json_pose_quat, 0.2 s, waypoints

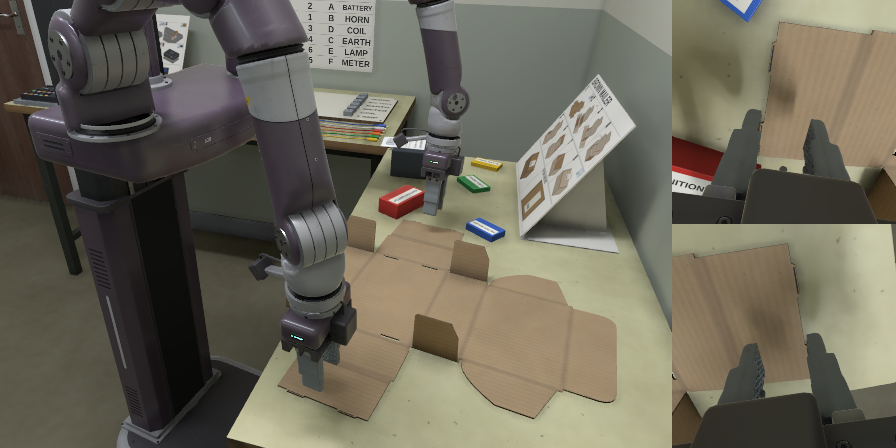R 433 -258 55, -1 12 -99, 0 -99 -12, 36. L 433 263 56, 0 -12 -99, -1 -99 12, 36. Base. Camera 659 -697 549, -37 79 -49, 90 43 1
{"right": {"position": [0.433, -0.258, 0.055], "rotation": [0.062, -0.998, 0.002, 0.006], "gripper": 0.036}, "left": {"position": [0.433, 0.263, 0.056], "rotation": [0.062, 0.998, -0.003, -0.001], "gripper": 0.036}, "base": [0.000, 0.000, 0.000]}

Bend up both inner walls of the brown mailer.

{"right": {"position": [0.435, -0.258, 0.045], "rotation": [0.061, -0.998, 0.002, 0.006]}, "left": {"position": [0.435, 0.264, 0.047], "rotation": [0.061, 0.998, -0.003, -0.001]}}
